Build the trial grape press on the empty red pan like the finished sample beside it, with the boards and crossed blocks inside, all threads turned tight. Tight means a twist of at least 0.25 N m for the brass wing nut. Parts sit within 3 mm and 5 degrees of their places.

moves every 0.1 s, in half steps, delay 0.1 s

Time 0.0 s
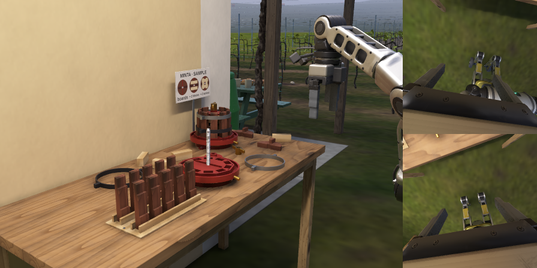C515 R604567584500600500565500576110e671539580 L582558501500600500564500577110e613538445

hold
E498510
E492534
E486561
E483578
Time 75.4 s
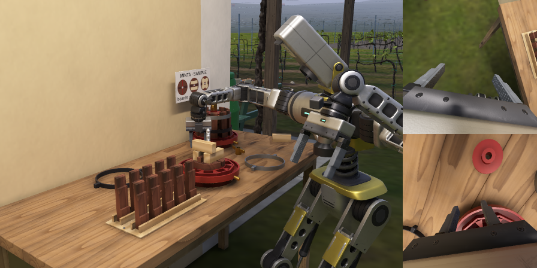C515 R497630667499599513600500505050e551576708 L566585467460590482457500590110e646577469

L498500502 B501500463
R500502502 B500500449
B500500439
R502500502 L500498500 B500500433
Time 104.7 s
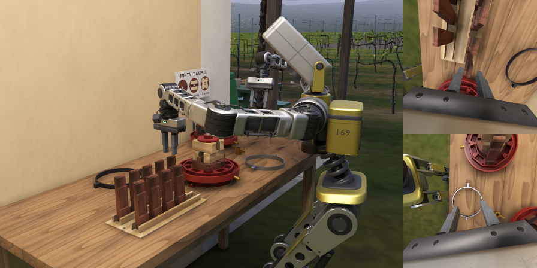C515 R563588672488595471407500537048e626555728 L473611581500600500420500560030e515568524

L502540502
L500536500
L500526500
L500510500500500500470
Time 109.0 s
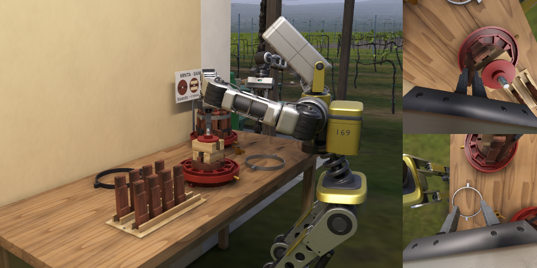C515 R563588672488595471407500537048e626555728 L508606648500600500500500400011e515557576

L500526498
L500524498
L500516498
hold
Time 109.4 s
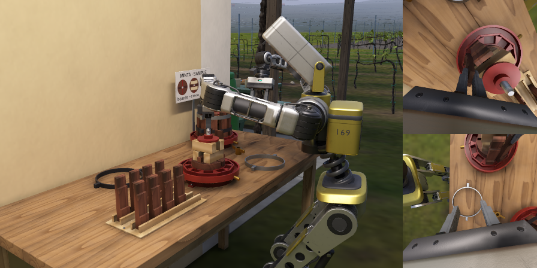C515 R563588672488595471407500537048e626555728 L508611647500600500500500400011e514560576

hold
L500502500500500500512
hold
hold
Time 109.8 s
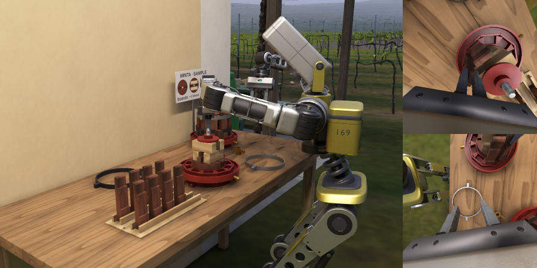C515 R563588672488595471407500537048e626555728 L508611647500600500500500400016e514560575

hold
L500488500
L500466500
L499448496500506500500
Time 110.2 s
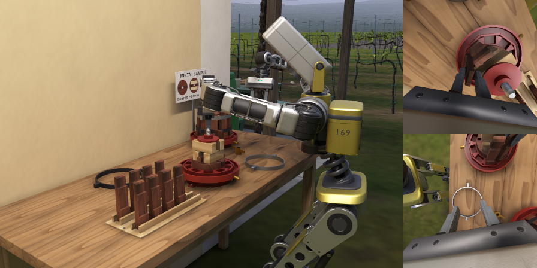C515 R563588672488595471407500537048e626555728 L508611647500600500500500400023e514560575

L497436486500514500500
L488442460500532500500
L477458425500554500500
L470476398500570500500
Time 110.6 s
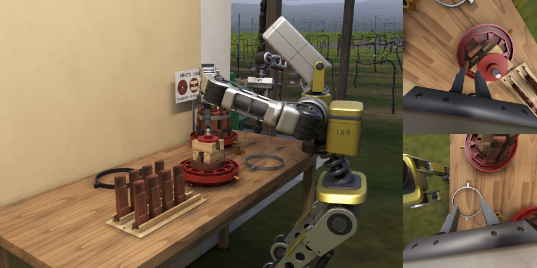C515 R563588672488595471407500537048e626555728 L507598643500600500487500401023e515554572

L466486388500576500500
L465496384498578500507
L465504384498580500500
L465512384500580500500
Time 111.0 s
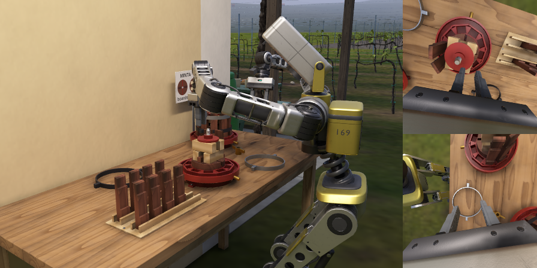C515 R563588672488595471407500537048e626555728 L500595619500600500437500423030e512556550

L465518384500580500500
L466522386498580500500
L468522386498580500500e528522413
L466522386498580500500
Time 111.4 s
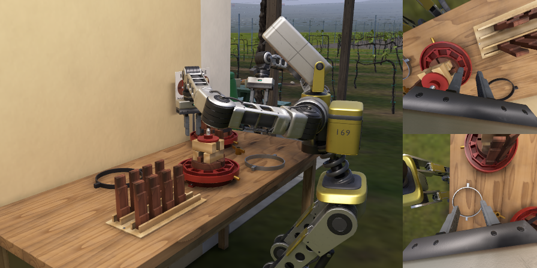C515 R563588672488595471407500537048e626555728 L492598594500600501404500472030e515563528

L466522386500580500500
L468524390500578500500
L470524400498572502500
L477528421498558500500
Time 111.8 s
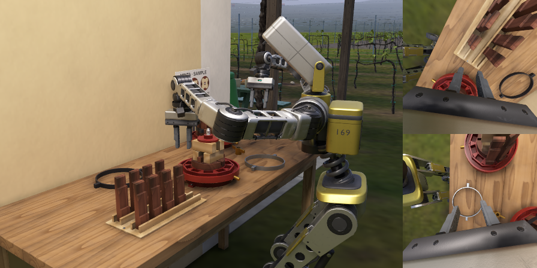C515 R563588672488595471407500537048e626555728 L485603569500600501405500531030e523568511

L484534450498538500500
L491530475498520500500
L498514492500508500500
L500504498
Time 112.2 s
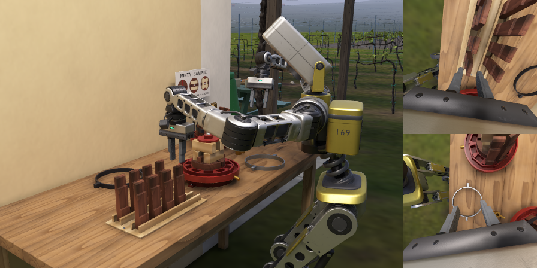C515 R563588672488595471407500537048e626555728 L481610557500600500419500559030e528572504

L500500500
hold
hold
L500506502
L503514504
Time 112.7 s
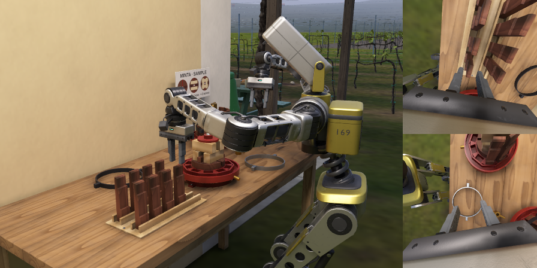C515 R563588672488595471407500537048e626555728 L481611557500600500419500559030e528572504

L503524504
L503528504
L502530502
L500528500
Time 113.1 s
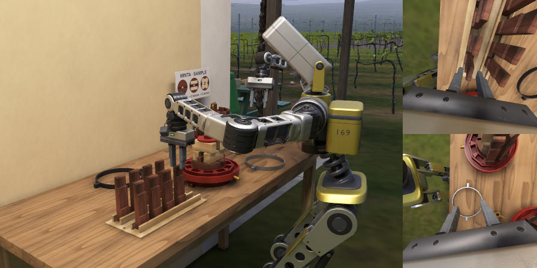C515 R563588672488595471407500537048e626555728 L482616557500600500419500559030e528573504

L498520500
L500510500500500500470
hold
hold
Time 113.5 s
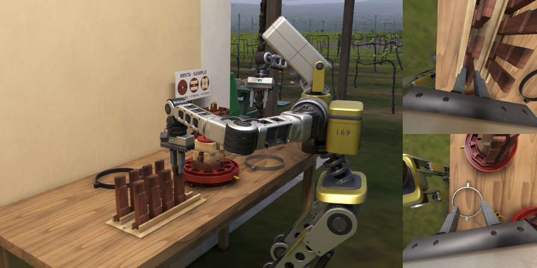C515 R563588672488595471407500537048e626555728 L482620557500600500419500559011e528575503

hold
L500496500
L500478500
L500458502
L507444507498496500500
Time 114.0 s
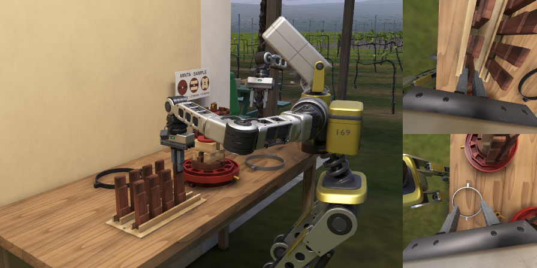C515 R563588672488595471407500537048e626555728 L482616557500600500419500559011e528574503

L520440519500492500500e492476512
L543452543500484500500e492478512
L567470562500476500500e489482516
L580480574500470500500
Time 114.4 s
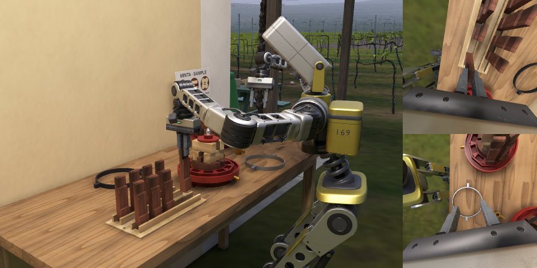C515 R563588672488595471407500537048e626555728 L489605564500600500414500551011e527570505

L583484580500468500500
L585484581502470498500
L585484581502470498500
L585484581502470500500
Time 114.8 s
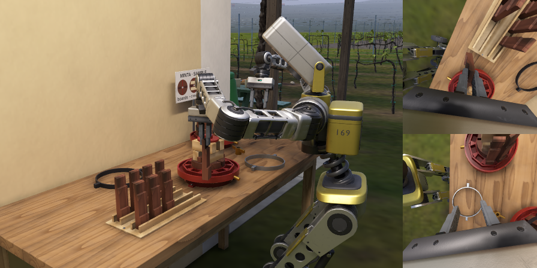C515 R563588672488595471407500537048e626555728 L507602581500600500405500531011e522566512

L585484581500468500500e472462567
L581484582500468498500
L578488587502470498500
L569492595502470500500
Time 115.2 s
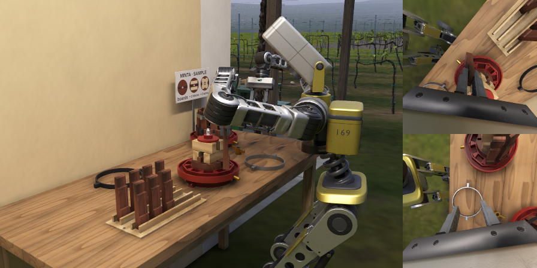C515 R563588672488595471407500537048e626555728 L525598599500600499400500508011e516559527

L558498601502468500500
L542504602502470500500
L525510599502472500500e503480599
L511514588500476500500e506488584
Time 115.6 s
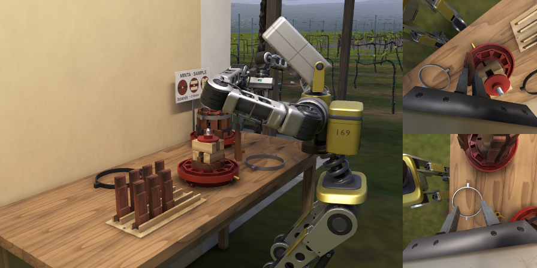C515 R563588672488595471407500537048e626555728 L536598621500600499401500485011e513553550

L500514573500480500500e507498568
L497512556502486500500e507502548
Re504494497 L495508538502490500500
L496504523502494500500
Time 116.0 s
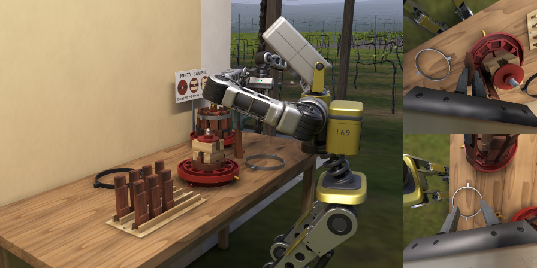C515 R563588672489595471407500537048e626555728 L537601635500600499404500472011e515551566

L498502513500496500500
L499502504
hold
hold
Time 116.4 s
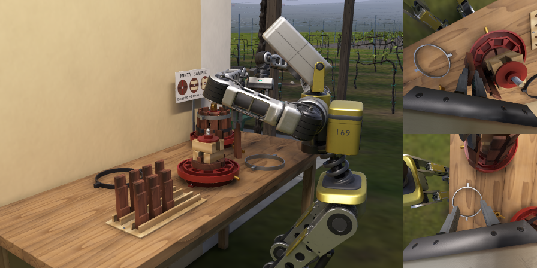C515 R563588672488595471407500537048e627554728 L537602638500600499405500470011e515551569

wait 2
L476506492
L457514486502500500500
L452514485
L461510487
